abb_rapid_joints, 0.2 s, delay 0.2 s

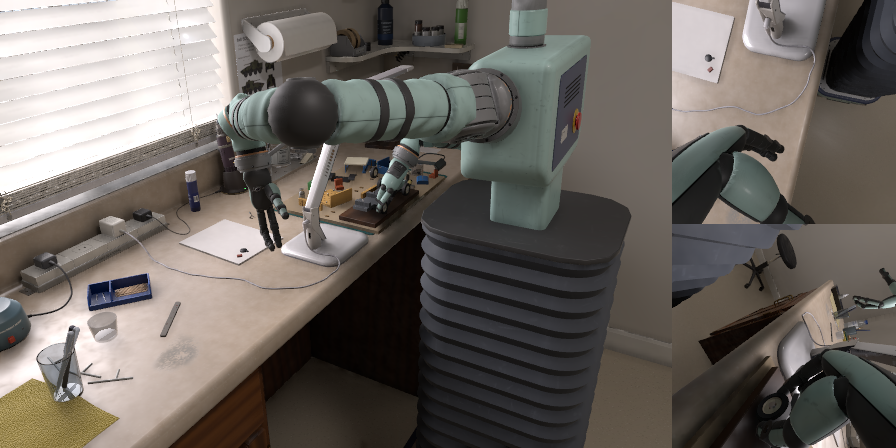R joints 29 36 -54 131 57 -82 4, 316 -28 46, 39 -4 -92, 1 100 -4, 18, tips 13 18 105, 13 58 105, 6 37 53. L joints 68 91 -74 115 134 -114 46, 300 399 171, -71 41 -57, -49 29 82, 81, tips 13 10 103, 18 -89 104, 3 -90 105. Torso joints 348. Base. Camera -273 1112 612, 49 -76 -43, -85 -52 -4
T_ROB_R: MoveAbsJ [28.6,36.2,-54.2,130.5,56.6,-81.6,4.0], vmax, fine, tool0;
T_ROB_R: g_MoveTo 17.7;
T_ROB_R: Set_thumb [13.0,17.6,104.7];
T_ROB_R: Set_index [12.7,58.4,105.4];
T_ROB_R: Set_middle [5.5,37.4,53.3];
T_ROB_L: MoveAbsJ [67.9,90.6,-74.3,114.5,134.5,-113.8,46.0], vmax, fine, tool0;
T_ROB_L: g_MoveTo 80.6;
T_ROB_L: Set_thumb [12.7,10.3,103.3];
T_ROB_L: Set_index [17.8,-89.0,104.3];
T_ROB_L: Set_middle [3.4,-89.5,105.2];
Set_torso [348.3];
Set_base [0.0,0.0,0.0];

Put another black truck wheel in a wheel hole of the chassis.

T_ROB_R: MoveAbsJ [28.0,36.3,-54.6,132.3,56.0,-83.1,5.7], vmax, fine, tool0;
T_ROB_R: g_MoveTo 2.2;
T_ROB_R: Set_thumb [13.7,29.6,102.5];
T_ROB_R: Set_index [13.7,45.9,102.5];
T_ROB_R: Set_middle [5.5,37.4,53.2];
T_ROB_L: MoveAbsJ [67.9,90.7,-74.3,114.6,134.5,-113.7,46.0], vmax, fine, tool0;
Set_base [0.1,-0.1,0.0];
